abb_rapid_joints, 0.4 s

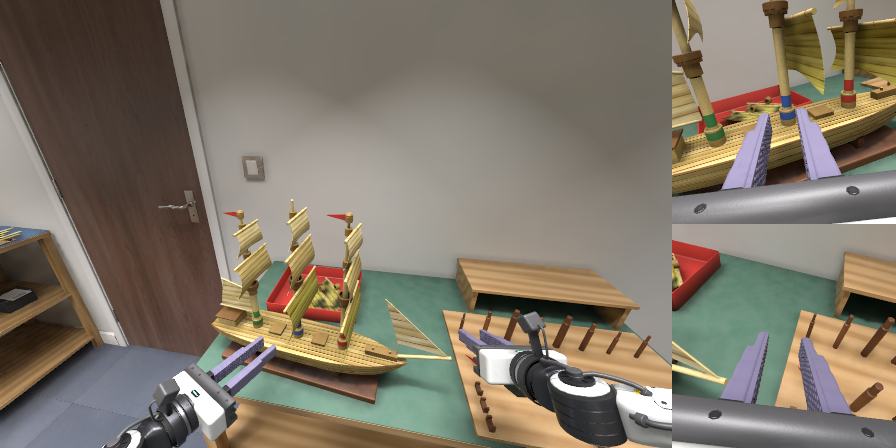R joints 91 78 -124 125 -2 -53 -77, 531 -382 162, 86 -14 -50, -17 -99 0, 36. L joints 21 38 -45 94 -37 6 78, 587 83 141, 74 -67 -9, -67 -74 0, 30. Torso joints 388. Base. Camera 161 -14 622, 91 -14 -40, -15 -99 0
T_ROB_R: MoveAbsJ [91.2,78.0,-124.2,124.7,-1.5,-53.0,-77.2], vmax, fine, tool0;
T_ROB_R: g_MoveTo 35.8;
T_ROB_L: MoveAbsJ [20.5,38.4,-44.6,94.0,-37.2,5.9,78.4], vmax, fine, tool0;
T_ROB_L: g_MoveTo 29.5;
Set_torso [387.9];
Set_base [0.0,0.0,0.0];

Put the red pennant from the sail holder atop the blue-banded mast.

T_ROB_R: MoveAbsJ [76.2,77.2,-122.6,110.5,-21.6,-42.8,-60.3], vmax, fine, tool0;
T_ROB_L: MoveAbsJ [20.2,38.1,-44.3,93.7,-37.3,6.3,78.1], vmax, fine, tool0;
Set_torso [389.8];
Set_base [0.2,0.1,0.0];
